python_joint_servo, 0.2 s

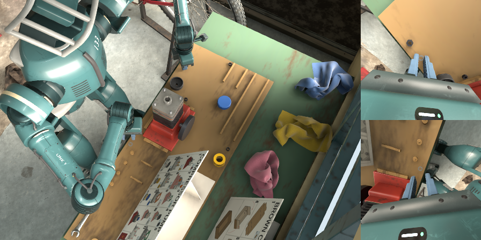R joints 83 25 -103 131 -105 82 -11, 264 -55 87, 0 0 -100, -88 -48 0, 25. L joints 85 83 -119 131 66 -66 98, 279 328 27, 0 0 -100, 70 -72 0, 14. Torso joints 385. Base. Camera 750 -527 1696, -20 35 -91, 87 48 -1
right.servo_j([1.457, 0.437, -1.805, 2.284, -1.831, 1.426, -0.198])
right.gripper.move(0.025)
left.servo_j([1.489, 1.447, -2.080, 2.287, 1.150, -1.145, 1.705])
left.gripper.move(0.014)
torso.move(0.385)
base.move(0.000, 0.000, 0.000)

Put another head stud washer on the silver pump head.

right.servo_j([1.411, 0.438, -1.853, 2.262, -1.906, 1.399, -0.202])
left.servo_j([1.482, 1.441, -2.085, 2.278, 1.142, -1.128, 1.706])
left.gripper.move(0.000)
